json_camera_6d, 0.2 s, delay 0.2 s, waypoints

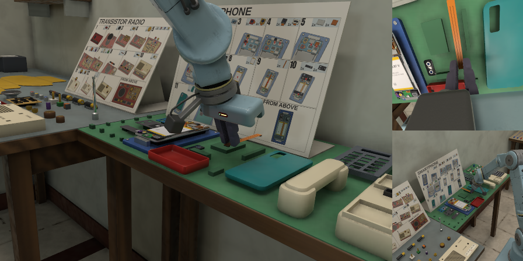R 57 12 608, 25 80 55, 73 22 -65, 10. Camera 222, 4 -96 -28
{"arm": {"position": [0.057, 0.012, 0.608], "rotation": [0.642, -0.561, 0.523, 0.726, 0.223, -0.651], "gripper": 0.010}}

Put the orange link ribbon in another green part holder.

{"arm": {"position": [0.072, 0.029, 0.604], "rotation": [0.650, -0.559, 0.515, 0.718, 0.229, -0.657], "gripper": 0.007}}
